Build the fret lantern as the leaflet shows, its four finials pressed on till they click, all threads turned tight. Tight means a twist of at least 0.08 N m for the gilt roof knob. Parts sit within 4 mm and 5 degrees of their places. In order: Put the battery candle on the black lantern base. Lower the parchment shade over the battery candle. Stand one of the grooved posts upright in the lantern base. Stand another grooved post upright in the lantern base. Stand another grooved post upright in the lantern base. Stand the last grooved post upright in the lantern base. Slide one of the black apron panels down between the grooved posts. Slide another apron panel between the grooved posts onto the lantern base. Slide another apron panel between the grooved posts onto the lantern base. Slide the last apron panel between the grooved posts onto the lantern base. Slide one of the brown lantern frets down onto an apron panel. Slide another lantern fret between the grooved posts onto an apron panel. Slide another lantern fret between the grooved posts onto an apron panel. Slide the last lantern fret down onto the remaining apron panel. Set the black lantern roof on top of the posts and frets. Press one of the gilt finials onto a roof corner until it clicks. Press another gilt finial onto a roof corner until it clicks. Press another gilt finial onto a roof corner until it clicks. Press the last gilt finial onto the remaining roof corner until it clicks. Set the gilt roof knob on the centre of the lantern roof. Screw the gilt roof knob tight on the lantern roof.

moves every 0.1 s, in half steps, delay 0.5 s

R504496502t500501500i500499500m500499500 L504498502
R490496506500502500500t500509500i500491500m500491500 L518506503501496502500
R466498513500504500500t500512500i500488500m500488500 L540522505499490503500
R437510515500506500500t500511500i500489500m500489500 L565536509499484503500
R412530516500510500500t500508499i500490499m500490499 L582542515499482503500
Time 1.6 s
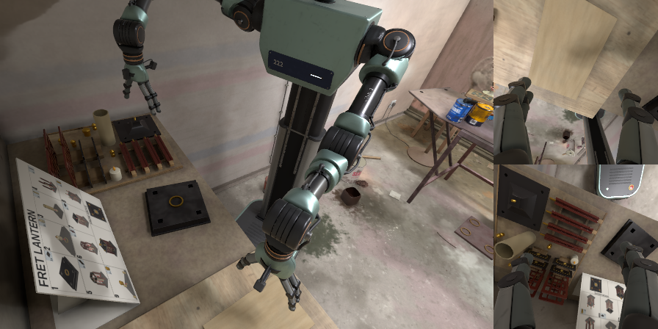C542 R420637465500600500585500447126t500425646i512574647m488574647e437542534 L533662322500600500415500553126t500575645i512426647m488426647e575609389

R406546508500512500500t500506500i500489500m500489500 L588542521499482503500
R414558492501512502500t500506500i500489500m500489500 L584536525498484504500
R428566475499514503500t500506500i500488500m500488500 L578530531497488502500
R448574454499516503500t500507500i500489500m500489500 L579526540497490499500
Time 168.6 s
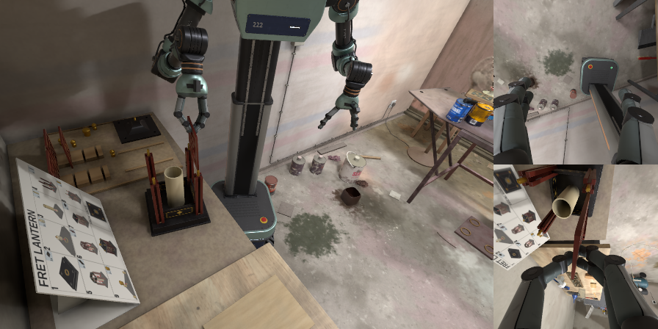C542 R474622414505589455586519547000t500490645i512505646m488507646e438615496 L612656490500600500402500482126t500575645i512426647m488426647e622614567

R501508502
R501508502499500503500
R499510503
R500510504
R499508503
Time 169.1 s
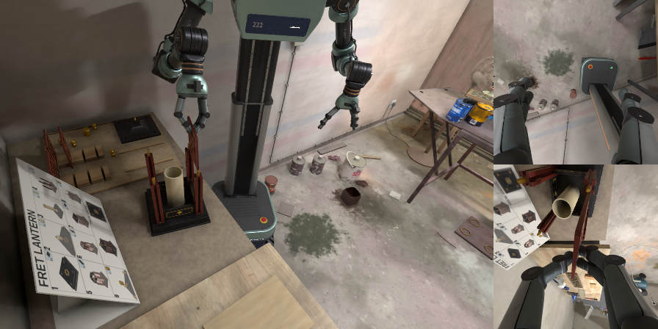C542 R475623414505589455586519548000t500490645i512505646m488507646e439616496 L612656490500600500402500482126t500575645i512426647m488426647e622614567

R499508503
R499506503
Rt500510495m500488494
hold
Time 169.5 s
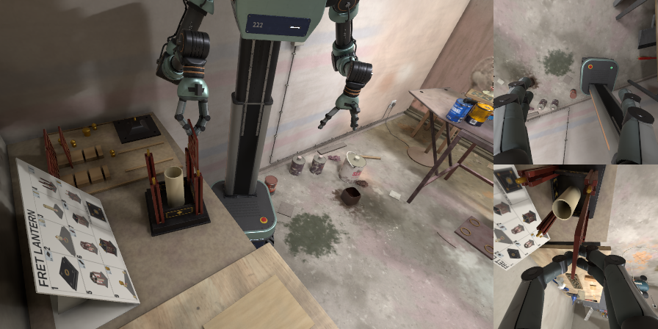C542 R475625414503589455585521548000t500490645i512505646m488507646e442618498 L612656490500600500402500482126t500575645i512426647m488426647e622614567

hold
R499516503
R499536503
R499546503
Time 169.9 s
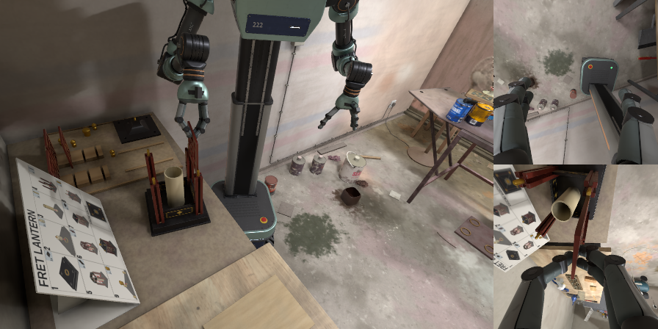C542 R475627414503589455585521548000t500491645i512505646m488507646e442618499 L612656490500600500402500482126t500575645i512426647m488426647e622614567

R499546503
R499546503
R501548502
R501548502
R499546503
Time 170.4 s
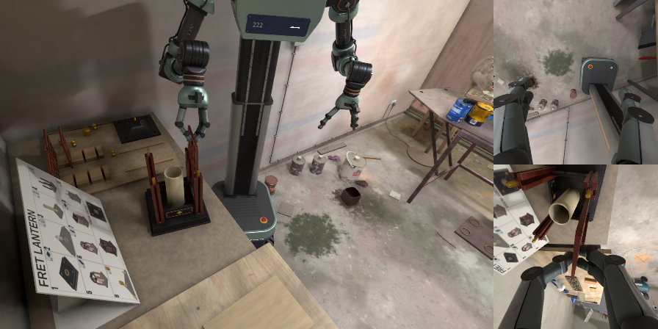C542 R475632414504589455585521548000t500491645i512505646m488507646e443619502 L612656490500600500402500482126t500575645i512426647m488426647e622614567

R499546503
R499544503
R499536503
R499526503
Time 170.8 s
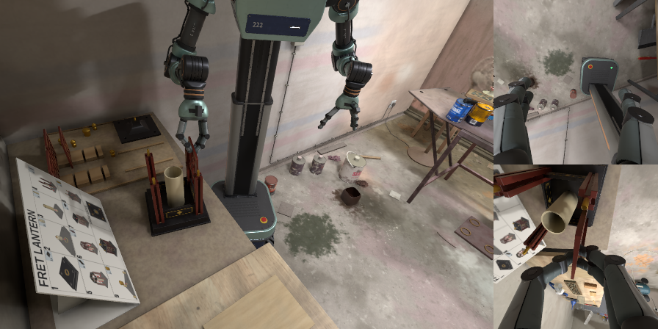C542 R475643414504589455585521548000t500491645i512505646m488507646e446621508 L612656490500600500402500482126t500575645i512426647m488426647e622614567

R499520503
R499516503
hold
hold
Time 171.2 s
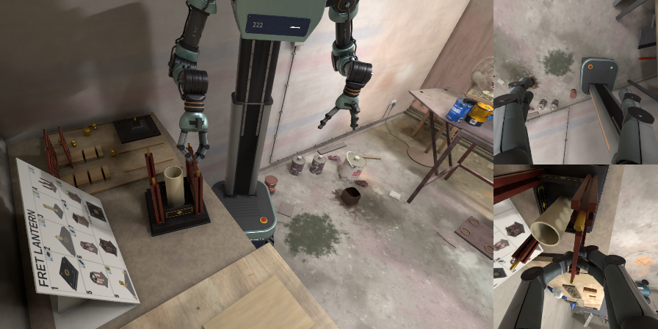C542 R475653414504589455585521548000t500491645i512505646m488507646e449623512 L612656490500600500402500482126t500575645i512426647m488426647e622614567

hold
Rt500508497i500497499m500491496
Rt500503499i500499500m500497499
Rt500499500i500501500m500501500
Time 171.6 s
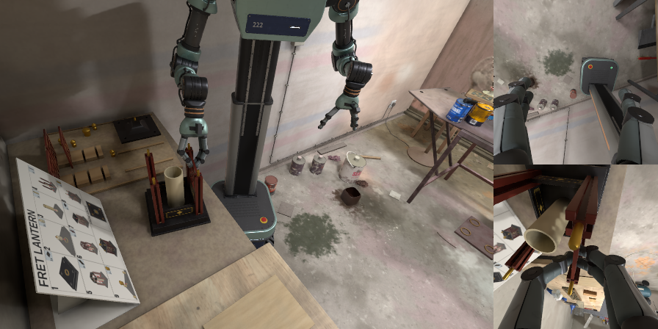C542 R475657414504589455585521548000t500491645i512505646m488507646e450623514 L612656490500600500402500482126t500575645i512426647m488426647e622614567

Rt500498500i500502500m500502500
Rt500497500i500503500m500503500
Rt500496500i500504500m500504500
Rt500488500i500515500m500512500
Rt500491500
hold
Rt500498500
R501496502
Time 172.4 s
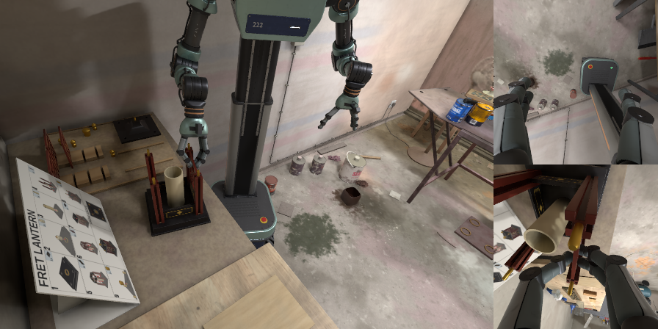C542 R475657414503589455585521548004t500488645i512507646m488510646e450623514 L612656490500600500402500482126t500575645i512426647m488426647e622614567

R501482502
R499464503
R499450503
R494446501501498502500t500502500i500498500m500498500
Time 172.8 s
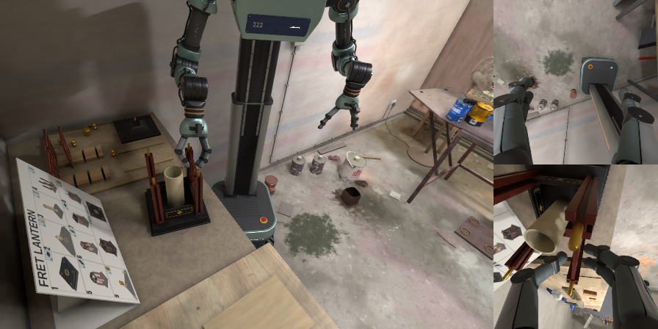C542 R475657414503589455585521548025t500478645i512521646m488520646e450623514 L612656490500600500402500482126t500575645i512426647m488426647e622614567

R468438497507496505500t500503499
R440436496515492510500t500501500
R406454497522486515500t500504499i500497499m500498499
R381476502529484518500t500499500i500501500m500501500
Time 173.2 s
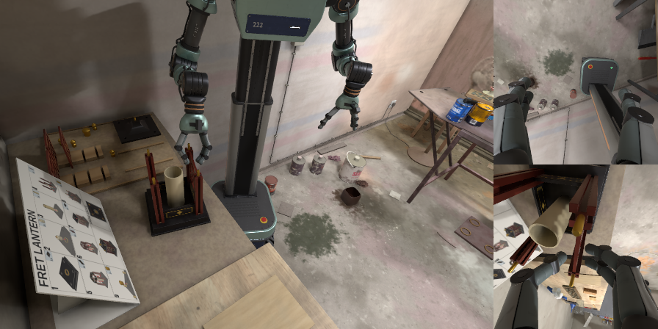C542 R475652414503589455585521548027t500478645i512522646m488521646e449623513 L612656490500600500402500482126t500575645i512426647m488426647e622614567

R370490511532484519500t500504499i500497499m500497499
R369498518533482518500t500498501i500500501m500501501
R375508528534482515500
R383520533535484512500m500501501
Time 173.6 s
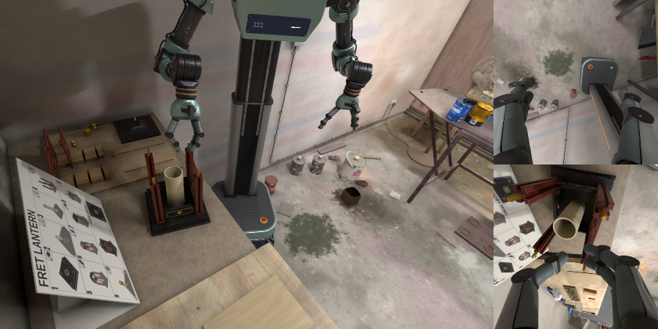C542 R466640413500592462582522553023t500480645i512520646m488519646e438617504 L613656490500600500402500482126t500575645i512426647m488426647e622614567

R407546531528488509500
R441564522519492505500
R471562514
R492542507
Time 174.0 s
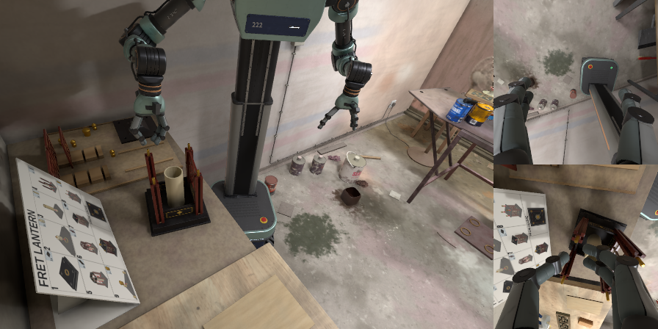C542 R438639415491598484571518568021t500481645i512519646m488519646e415597497 L612656490500600500402500482126t500575645i512426647m488426647e622614567

R500520504499500503500
R502506503
hold
hold
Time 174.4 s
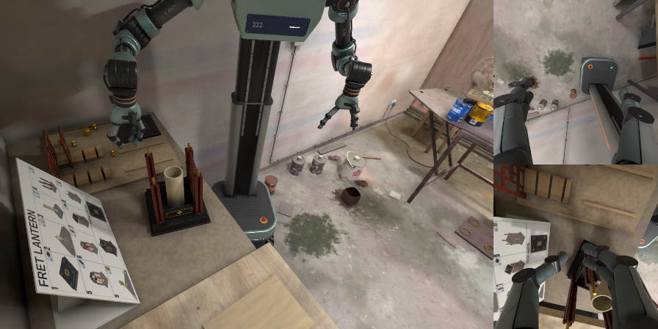C542 R421650421487599501565507576023t500479646i512519647m488519647e410591498 L612656490500600500402500482126t500575645i512426647m488426647e622614567

B500499499
B504495490
B512486474
B519477457
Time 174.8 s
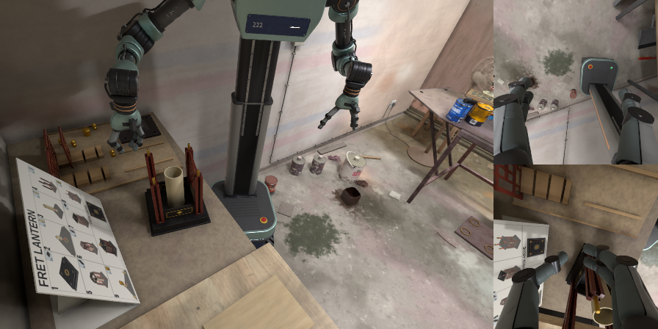C542 R420654421486599501565508576023t500479646i512519647m488519647e413595499 L612656490500600500402500482126t500575645i512426647m488426647e622614567

B524469444
B527465437
B528464436
B525467441
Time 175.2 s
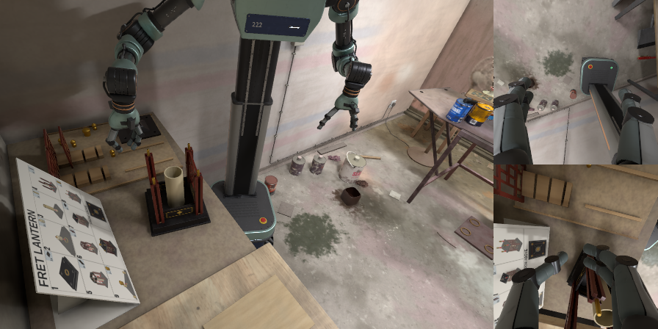C542 R417653423485599501566509575023t500479646i512519647m488519647e412595499 L611656488500600500401500484126t500575645i512426647m488426647e621614566

R504494507 B519475454
B512484469
B504495488
hold
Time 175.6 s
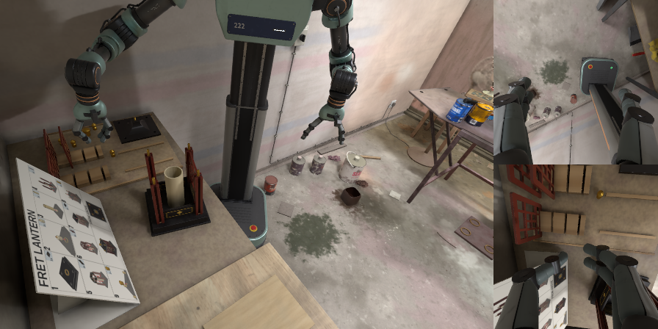C542 R386654430486599504578508562023t500479646i512519647m488519647e396595507 L588656462500600500400500501126t500575645i512426647m488426647e613615540

hold
hold
hold
hold
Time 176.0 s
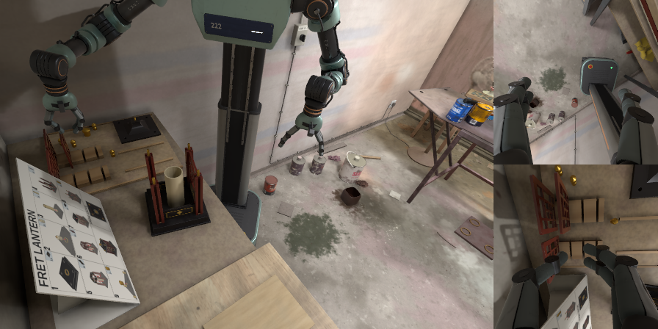C542 R364655440488599506585508553023t500479646i512519647m488519647e381594516 L568656447501600500401501513126t500575645i512426647m488426647e603614518

hold
hold
hold
hold
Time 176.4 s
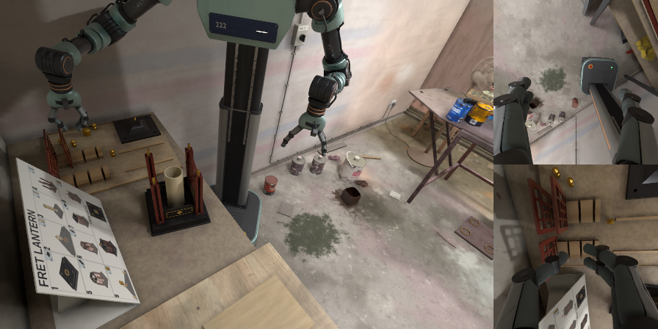C542 R367653441486599505585509553023t500479646i512519647m488519647e382595516 L571656448500600500401500513126t500575645i512426647m488426647e603614518

R486500512503500501500
R466508522506500499500
R447516533510500497500
R436520541511500498500
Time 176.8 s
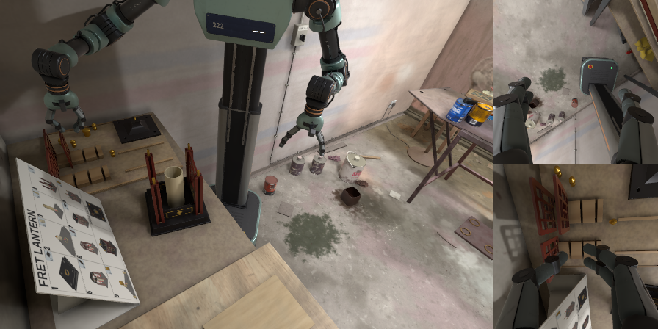C542 R365654440487599506585508553023t500479646i512519647m488519647e382595516 L569656447500600500401500513126t500575645i512426647m488426647e602615518

R434524542511502498500
R446528538511502498500
R464528525507500500500
R482524513
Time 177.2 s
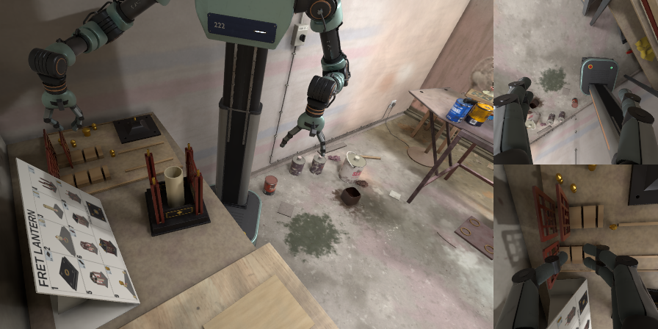C542 R361655443488599509585506553023t500479646i512519647m488519647e381593517 L570656447500600500401500513126t500575645i512426647m488426647e602614518

R494514506503500501500
hold
hold
hold
